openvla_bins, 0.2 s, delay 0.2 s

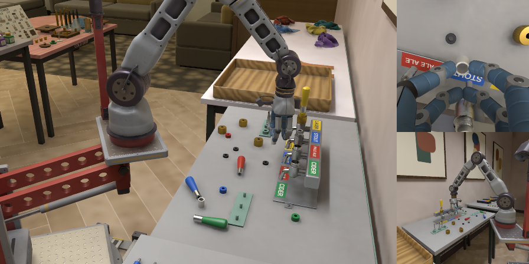R 275 13 1335, -1 90 44, -2 -44 90, 13, tips 18 -15 146, 18 14 146, -18 5 143, -18 -7 143. Base. Camera 700, 2 -89 -45

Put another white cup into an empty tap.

139 123 93 128 146 136 0 128 128 128 128 128 128 128 128 128 128 128 128 128 128 128
